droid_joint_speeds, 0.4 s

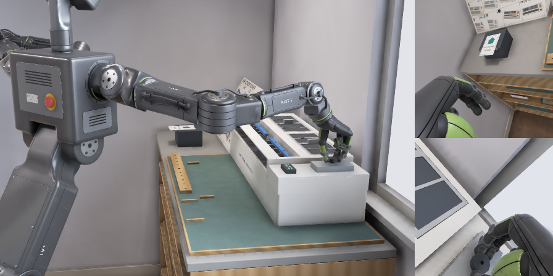R joints -23 83 30 77 73 -58 14, 417 -678 197, 0 0 -100, 87 -49 0, 20, tips 15 31 124, 24 65 125, 6 66 125, -10 40 61, -21 40 55. L joints 123 71 -119 136 65 -69 69, 410 249 249, 1 1 -100, -100 1 -1, 47, tips 15 -16 125, 24 -78 126, 6 -78 126, -10 -40 66, -21 -39 59. Torso joints 450. Base. Camera -948 -1238 639, 78 57 -26, 59 -80 1

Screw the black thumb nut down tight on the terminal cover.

[-0.34, 0.66, -0.40, 0.12, -0.35, -0.34, 2.41, 0.95, 0.000, 0.000, 0.000, 0.000, 0.000, 0.000, 0.000, 0.000, 0.000, 0.000, 0.002, -0.006, -0.001, 0.004, -0.009, 0.01, 0.00, 0.00, 0.00, 0.01, -0.01, 0.00, 0.51, 0.000, 0.000, 0.000, 0.000, 0.000, 0.000, 0.000, 0.000, 0.000, 0.000, 0.000, 0.000, 0.000, 0.000, 0.000, -0.003, 0.000, 0.000, 0.000]
